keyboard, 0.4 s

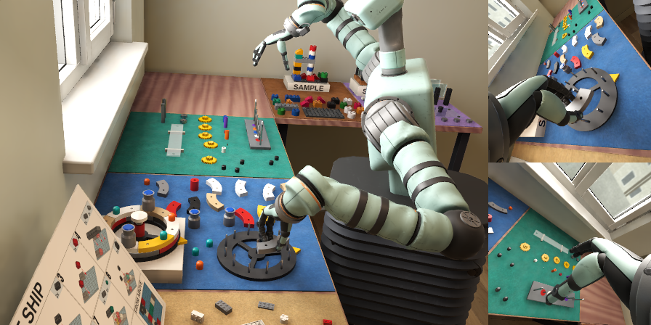R 112 372 1479, 0 100 0, -96 0 26, 81, tips 13 -10 103, 18 89 104, 3 90 105. L 110 597 873, -1 100 0, 54 0 -84, 21, tips 13 -22 104, 18 -56 105, 3 -56 106. Base. Camera 1428, 3 43 90, 100 -8 0

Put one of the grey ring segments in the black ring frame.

L> d7 f19 s6 e2 x15
